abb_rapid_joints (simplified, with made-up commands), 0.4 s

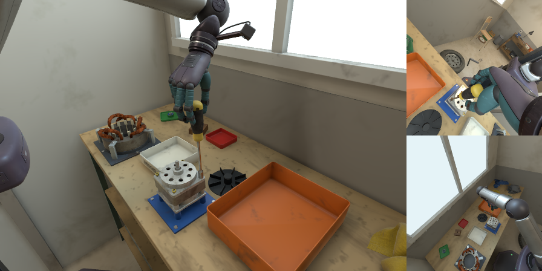R joints 14 47 -12 64 -15 98 140, 508 -248 1126, 1 0 -100, -95 -30 -1, 43, tips 15 18 124, 24 76 125, 6 76 125, -10 40 66, -22 39 59. Torso joints 798. Base. Camera 221 -652 1360, 51 69 -51, 78 -62 -5
MoveAbsJ [13.8,46.7,-11.6,63.7,-14.9,97.9,140.3], v10, fine, tool0;
g_MoveTo 43.4;
Set_thumb [15.3,17.6,124.0];
Set_index [24.0,76.0,125.4];
Set_middle [6.1,75.9,125.1];
Set_ring [-10.0,40.1,66.2];
Set_little [-21.5,39.1,59.2];
Set_torso [797.6];
Set_base [0.0,0.0,0.0];

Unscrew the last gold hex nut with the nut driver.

MoveAbsJ [14.3,48.2,-12.1,61.5,-13.1,100.6,142.9], v30, fine, tool0;
g_MoveTo 43.7;
Set_thumb [14.5,18.0,124.0];
Set_index [23.9,76.1,125.4];
Set_little [-20.7,39.2,58.9];
Set_base [0.0,0.1,0.0];
